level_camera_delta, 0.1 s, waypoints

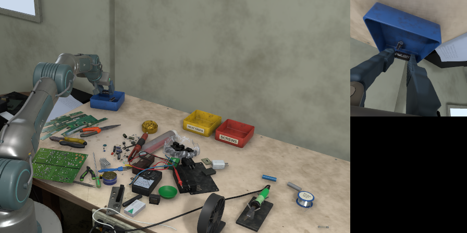R -285 780 1773, 12 75 65, -98 -1 18, 33. Camera 1590, 3 45 89, 100 -6 0

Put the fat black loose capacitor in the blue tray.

R501536505500500500492
